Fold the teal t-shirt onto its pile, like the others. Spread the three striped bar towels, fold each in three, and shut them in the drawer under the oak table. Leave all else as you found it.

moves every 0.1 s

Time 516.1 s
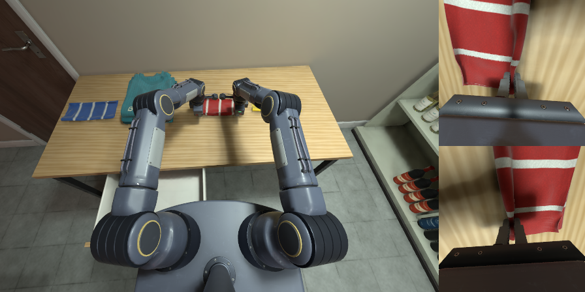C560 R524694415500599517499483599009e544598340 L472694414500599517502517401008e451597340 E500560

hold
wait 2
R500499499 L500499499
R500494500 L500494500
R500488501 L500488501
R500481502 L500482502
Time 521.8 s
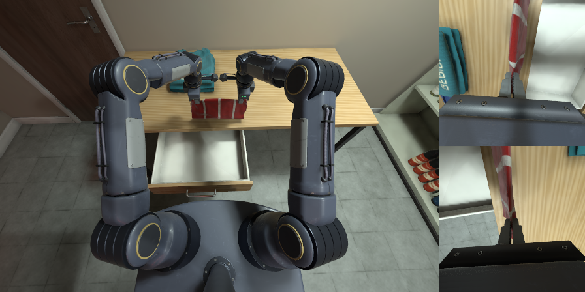C560 R524658403500599516499484599003e549564328 L472657403500599516502516401003e445565328 E500560

B498502500
B497503501
B496503501
B495504500
B495504500
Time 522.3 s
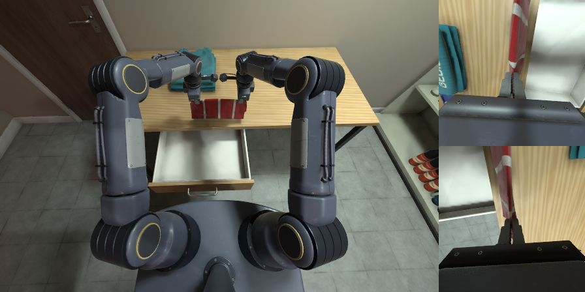C560 R524657403500599516499484599003e549564328 L472657402500599516502516401003e445564328 E500560

B495505500
B494505501
B493506501
B493506501
B493507500
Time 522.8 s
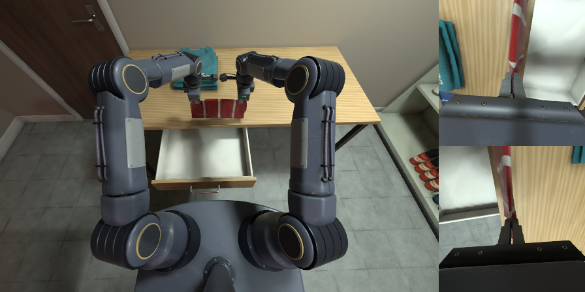C560 R524657403500599516499484599003e550564328 L472657402500599516502516401003e445564328 E500560

B492507500
B492507501
B491507501
B491507501
B491507501
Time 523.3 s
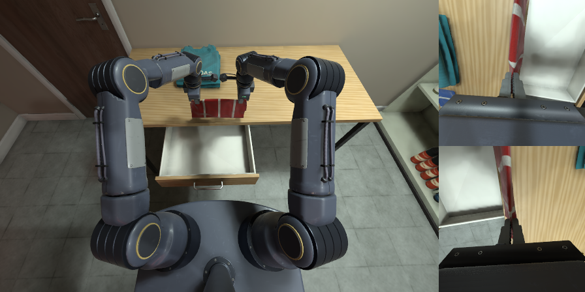C560 R524657403500599516499484599003e550564328 L472657402500599516502516401003e445564328 E500560

B492507501
B492508500
B492508500
B492507501
B492507501
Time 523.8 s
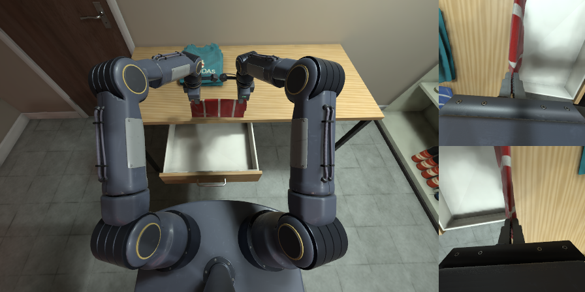C560 R524657403500599516499484599003e550564328 L472657402500599516502516401003e445565328 E500560

B492507501
B492506501
B492506501
B493506500
B494505500
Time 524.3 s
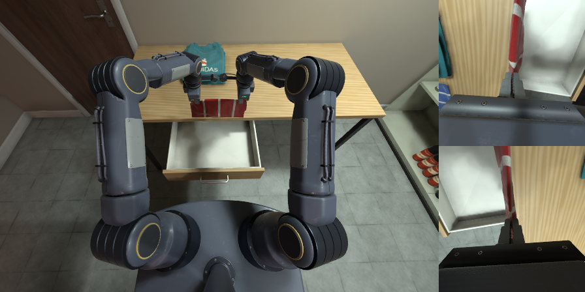C560 R524657403500599516499484599003e550564328 L472657402500599516502516401003e445564328 E500560

B495504501
B495504501
B496504500
B497503500
B497503500
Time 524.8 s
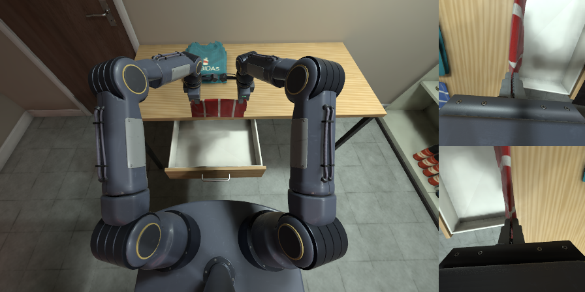C560 R524657403500599516499484599003e550564328 L472657402500599516502516401003e445564328 E500560

hold
hold
hold
hold
hold
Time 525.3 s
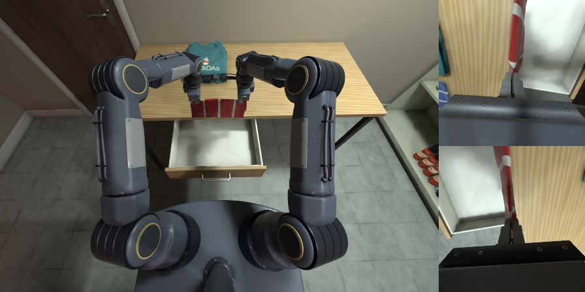C560 R524657403500599516499484599003e549564328 L472657402500599516502516401003e445565328 E500560

hold
hold
hold
hold
hold
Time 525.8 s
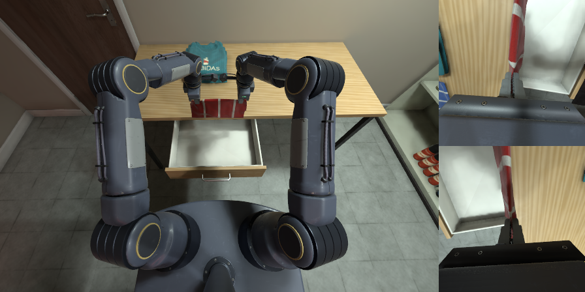C560 R524657403500599516499484599003e549564328 L472657402500599516502516401003e445564328 E500560

hold
hold
hold
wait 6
R498504496 L498504496
R495510493 L495509493
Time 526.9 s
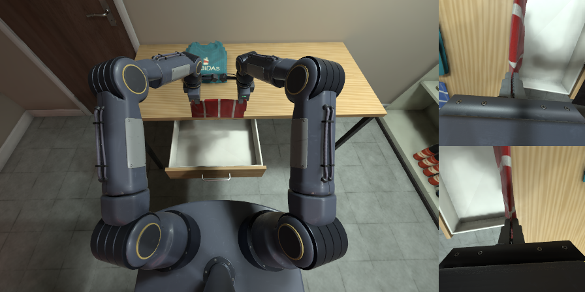C560 R524658403500599516499484599003e549564328 L472658402500599516502516401003e445564328 E500560

R492517490 L492517490
R491522489 L491523489
R492529489 L492529489
R494532491 L493532490
R497534495500499500500 L496534494
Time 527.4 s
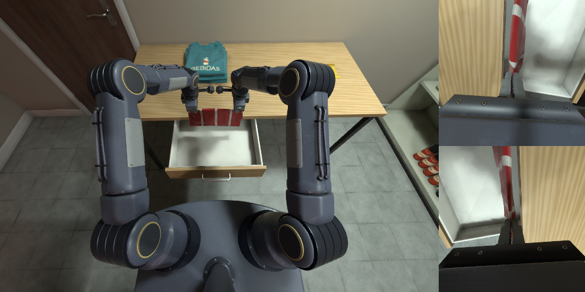C560 R520670398500599516499484599003e546568330 L468670398500599516502516401003e443567329 E500560

R499535497 L498535497
R500535499 L500535499
R500535499 L500535499
R500533499 L500533499
R501529499 L500529499
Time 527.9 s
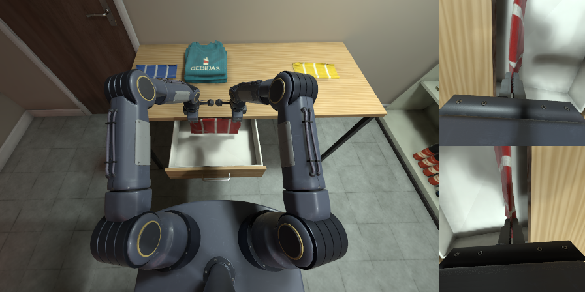C560 R519689398500599516498484599003e544579335 L468689397500599516502516401003e444578334 E500560

R500523499 L500523499
R500517499 L500517499
R500511499 L500511498
R501508497 L500508498
R501509496 L500509496
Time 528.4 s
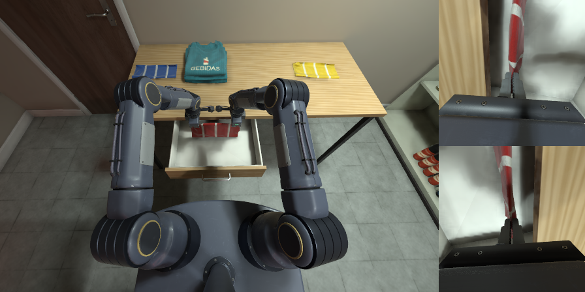C560 R519698398500599516498484599003e543585337 L468698397500599516502516401003e446584336 E500560

R501512494 L500511494
R500513492 L500513492
R500512491 L500513491
R500512488 L500512488
R501512486499500500500 L501511486
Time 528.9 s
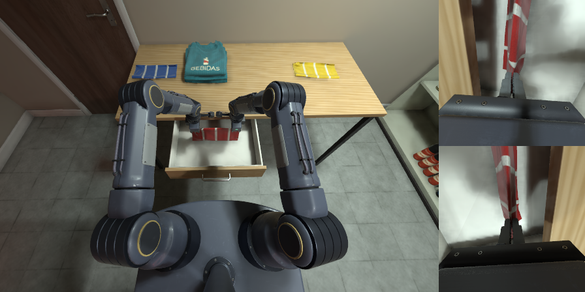C560 R519704394500599516498484599003e542587337 L468704393500599516502516401003e447586337 E500560

R501511485 L501511485499500500500
R501511485 L500511485
R500511485499500500500 L500511485499500500500
R500511485 L500510485499500500500
R500510485499500500500 L500510485
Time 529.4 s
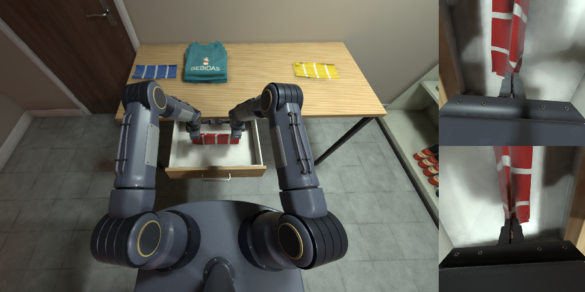C560 R520711387500599514498486599003e541589337 L468711386500599514502514401003e448587337 E500560

R500510485499500500500 L500510485499500500500
R501511485499500500500 L501512484498500500500
R501511485498500500500 L501511485
R500511486498500500500 L500511486498500500500
R500512486498500500500 L500511486498500500500
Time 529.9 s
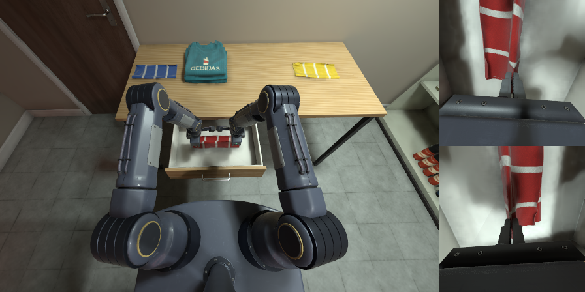C560 R520716380499599511498489599003e539590338 L468716379500599512501512401003e450589338 E500560

R500512486498500500500 L500513486498499500500
R501512486498500500500 L500513486498500500500
R501512486498500500500 L500512486498500500500
R501512486 L500511486498500500500
R500511487498500499500 L500511487498500500500
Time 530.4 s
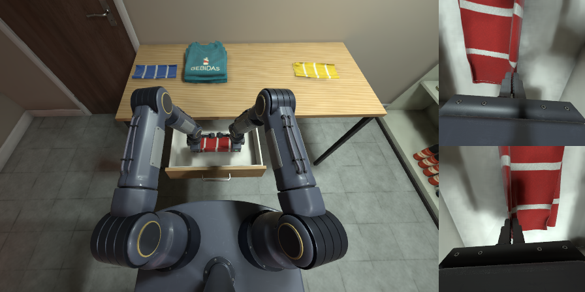C560 R520723373499600508498492600003e538594338 L468723372500600508502508400003e451593339 E500560

R500510489 L500509489
R500508491499500500500 L500508491499500500500
R501505493 L500505493
R501502495 L500502495
L500501497
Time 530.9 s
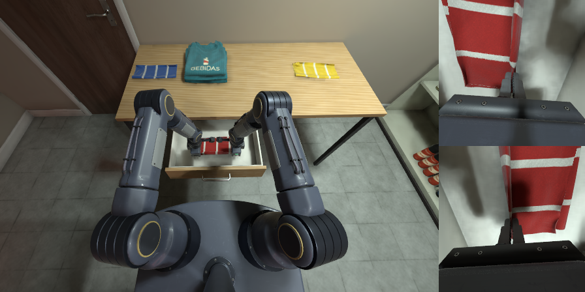C560 R520727369500600507498493600003e537596339 L468727368500600507502507400003e452595339 E500560

hold
hold
hold
R500499499499500500519 L499499498499500500519
R500498498498500500500 L499498497
R500497497 L499498496498500500500
